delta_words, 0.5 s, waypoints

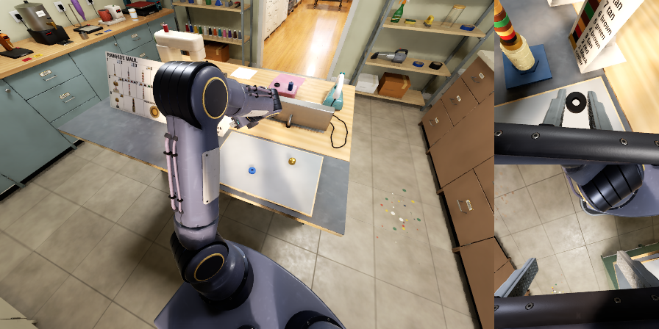R 348 303 -66, 0 100 0, -82 0 57, 110. L -46 473 599, -50 71 49, 70 0 72, 28. Camera 653, 0 78 62, 100 0 0

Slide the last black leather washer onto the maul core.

R right 0 tipaway 0 L left 151 up 80 near 8 ccw 8 close 28
